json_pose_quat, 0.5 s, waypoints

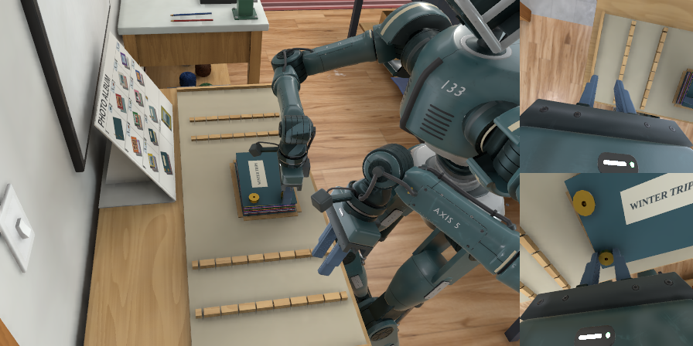R 403 -30 61, 1 0 -100, -20 -98 0, 24. L 447 283 235, 39 9 -92, -9 -99 -13, 30. Base. Camera 698 691 884, -21 -69 -70, -97 25 5
{"right": {"position": [0.403, -0.030, 0.061], "rotation": [0.001, 0.995, -0.102, 0.003], "gripper": 0.024}, "left": {"position": [0.447, 0.283, 0.235], "rotation": [0.056, -0.978, 0.057, -0.194], "gripper": 0.030}, "base": [0.000, 0.000, 0.000]}

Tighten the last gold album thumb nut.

{"right": {"position": [0.403, -0.029, 0.061], "rotation": [0.001, 0.993, -0.115, 0.005], "gripper": 0.036}}
